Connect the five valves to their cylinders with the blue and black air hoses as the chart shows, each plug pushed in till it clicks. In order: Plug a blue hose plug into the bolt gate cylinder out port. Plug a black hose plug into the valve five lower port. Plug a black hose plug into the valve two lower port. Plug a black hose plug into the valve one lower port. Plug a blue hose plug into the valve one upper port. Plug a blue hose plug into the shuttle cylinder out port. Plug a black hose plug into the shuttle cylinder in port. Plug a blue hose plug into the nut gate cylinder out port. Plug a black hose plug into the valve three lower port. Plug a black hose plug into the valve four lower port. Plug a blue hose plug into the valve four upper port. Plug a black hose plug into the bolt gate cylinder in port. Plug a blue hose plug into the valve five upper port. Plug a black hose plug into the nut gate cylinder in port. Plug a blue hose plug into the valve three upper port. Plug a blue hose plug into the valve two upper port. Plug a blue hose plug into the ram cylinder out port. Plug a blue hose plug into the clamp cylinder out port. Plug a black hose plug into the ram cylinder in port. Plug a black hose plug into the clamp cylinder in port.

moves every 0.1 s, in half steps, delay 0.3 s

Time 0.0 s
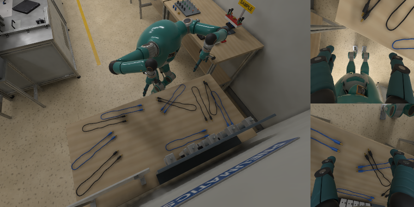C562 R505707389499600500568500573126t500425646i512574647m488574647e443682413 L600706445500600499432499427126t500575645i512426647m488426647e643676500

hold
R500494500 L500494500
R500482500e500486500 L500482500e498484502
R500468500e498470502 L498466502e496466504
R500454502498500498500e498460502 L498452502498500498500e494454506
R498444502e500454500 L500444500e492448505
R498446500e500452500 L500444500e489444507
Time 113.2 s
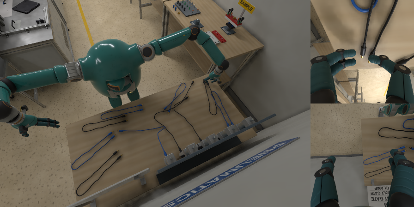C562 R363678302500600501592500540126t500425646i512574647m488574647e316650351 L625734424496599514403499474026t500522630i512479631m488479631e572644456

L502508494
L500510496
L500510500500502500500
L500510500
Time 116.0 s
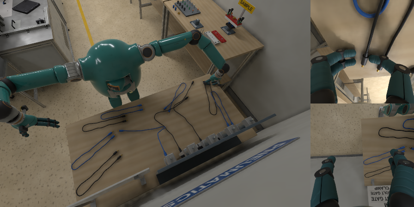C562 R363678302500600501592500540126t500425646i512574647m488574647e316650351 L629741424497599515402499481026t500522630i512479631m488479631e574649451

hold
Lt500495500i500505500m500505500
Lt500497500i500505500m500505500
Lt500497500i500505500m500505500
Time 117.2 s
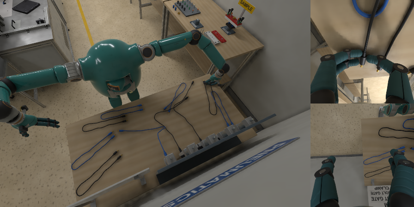C562 R363678302500600501592500540126t500425646i512574647m488574647e316650351 L629741424496599515402499481010t500517629i512492631m488487631e574649451

Lt500492495i500507495m500507496
L500498500t500491495i500508496m500508496
L500484500
L500468500
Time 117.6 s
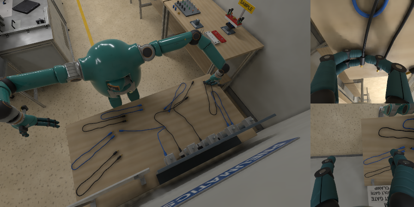C562 R363678302500600501592500540126t500425646i512574647m488574647e316650351 L629741424496599515402499481006t500514628i512491630m488488630e574649451

L498448496m500508496
L497434490502502500500
L495438486508514503500
L497452484514528503500
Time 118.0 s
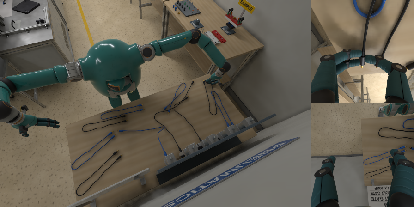C562 R363678302500600501592500540126t500425646i512574647m488574647e316650351 L629736424497599515402499481006t500513628i512492630m488488630e574648452

L495454480520544501500
L492446475524554500500
L490440473522560497500
L490440471516564497500
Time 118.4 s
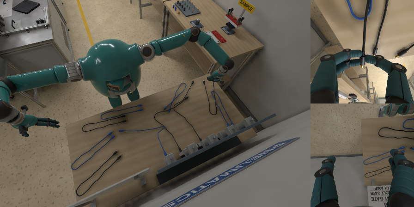C562 R363678302500600501592500540126t500425646i512574647m488574647e316650351 L628722420500597524400499501006t500513629i512492630m488489630e573645453

L490438469512566497500
L488436469510566495500
L486434467508566495500
L486430465506566494500
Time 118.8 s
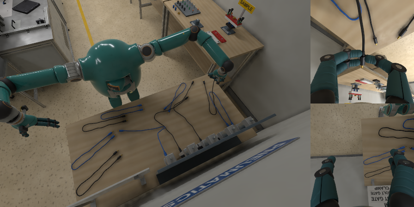C562 R363678302500600501592500540126t500425646i512574647m488574647e316650351 L627711415514593533408499540006t500513629i512492630m488489630e572643453

L487426461507566492500
L485424461509564487500
L485420461509562481500
L486418463510560475500e486492525
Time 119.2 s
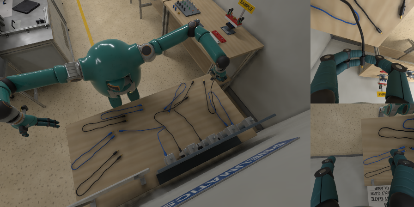C562 R363678302500600501592500540126t500425646i512574647m488574647e316650351 L624694407536590525444499583006t500513629i512492630m488489630e569638459

L486410465508556466500t500490495i500508496m500509496
L486402467505550458500
L486398471503538450500
L488396475502526442500i500509495
